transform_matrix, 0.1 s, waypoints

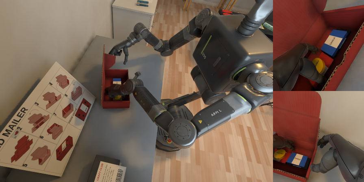R 511 -188 897, 18 45 -87, 98 -13 13, 64, tips 15 8 124, 23 88 125, 7 86 125, -10 40 66, -22 39 59. L 537 -16 775, 2 -1 -100, -85 52 -2, 96, tips 14 10 124, 24 -102 126, 6 -100 124, -10 -40 66, -22 -39 59. Base. Camera 554 431 1503, -17 -54 -83, -98 15 10
right matrix: 0.059 0.982 0.177 0.511 0.882 -0.134 0.452 -0.188 0.468 0.129 -0.874 0.897; gripper: 0.064; thumb: 0.015 0.008 0.124; index: 0.023 0.088 0.125; middle: 0.007 0.086 0.125; ring: -0.010 0.040 0.066; little: -0.022 0.039 0.059
left matrix: -0.525 -0.851 0.022 0.537 -0.851 0.525 -0.011 -0.016 -0.002 -0.025 -1.000 0.775; gripper: 0.096; thumb: 0.014 0.010 0.124; index: 0.024 -0.102 0.126; middle: 0.006 -0.100 0.124; ring: -0.010 -0.040 0.066; little: -0.022 -0.039 0.059
base: 0.000 0.000 0.000

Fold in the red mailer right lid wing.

right matrix: 0.054 0.935 0.349 0.523 0.881 -0.210 0.425 -0.146 0.471 0.285 -0.835 0.894; gripper: 0.062; thumb: 0.015 0.008 0.125; index: 0.024 0.084 0.125; ring: -0.010 0.040 0.065; little: -0.021 0.039 0.059
left matrix: -0.524 -0.852 0.001 0.534 -0.852 0.524 -0.002 -0.014 0.001 -0.001 -1.000 0.765; gripper: 0.095; thumb: 0.015 0.008 0.125; middle: 0.007 -0.103 0.126; ring: -0.010 -0.041 0.066; little: -0.021 -0.039 0.058
base: -0.001 0.000 0.000
